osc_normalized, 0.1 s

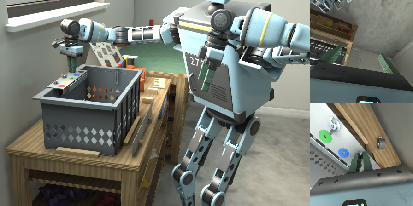R 508 -508 253, -1 0 -100, 33 -95 0, 12. L 367 249 383, 16 -13 -98, 62 78 0, 110. Base. Camera 1143 991 703, -57 -74 -36, -80 60 5

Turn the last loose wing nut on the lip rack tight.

[0.004, 0.005, 0.000, 0.010, -0.010, 0.181, 0.20, 0.000, 0.000, 0.000, 0.000, 0.000, 0.000, -1.00, 0.000, 0.000, 0.000]
